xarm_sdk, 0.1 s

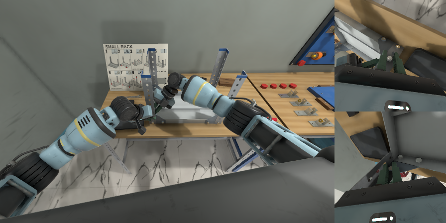R 577 -12 80, -13 62 -77, -14 -78 -61, 12. L 544 -1 74, 36 -45 -82, 15 89 -42, 18. Base. Head -10 49. Camera 140 -13 577, 65 -11 -75, -17 -99 0
right.set_servo_cartesian([577.3, -11.9, 80.4, -141.9, 10.8, -1.5])
right.set_gripper_position(91)
left.set_servo_cartesian([543.9, -0.6, 73.7, -152.9, 23.1, -178.4])
left.set_gripper_position(140)
base.move(0.0, 0.0, 0.0)
head.move(-9.8, 48.7)

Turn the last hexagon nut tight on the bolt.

right.set_servo_cartesian([577.2, -11.3, 80.5, -141.8, 10.8, -1.5])
right.set_gripper_position(0)
left.set_servo_cartesian([544.5, 0.5, 75.2, -135.1, 19.2, -172.0])
base.move(0.2, 0.0, 0.0)
head.move(-10.0, 48.7)
